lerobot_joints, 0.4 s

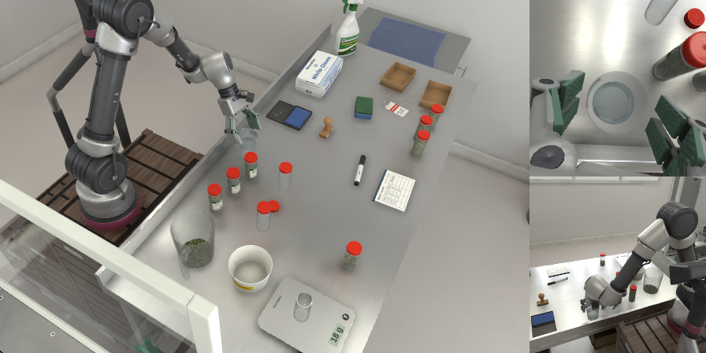R joints -83 22 128 -45 42 131, 478 354 91, 47 -9 -88, -17 -98 1, 84. Camera 1052 -583 1154, -30 57 -76, 86 50 3
{"j1.pos": -83.4, "j2.pos": 22.0, "j3.pos": 127.6, "j4.pos": -45.1, "j5.pos": 42.0, "j6.pos": 130.6, "grip.pos": 75}

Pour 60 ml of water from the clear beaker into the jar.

{"j1.pos": -82.7, "j2.pos": 22.8, "j3.pos": 128.2, "j4.pos": -46.7, "j5.pos": 40.7, "j6.pos": 131.9, "grip.pos": 75}
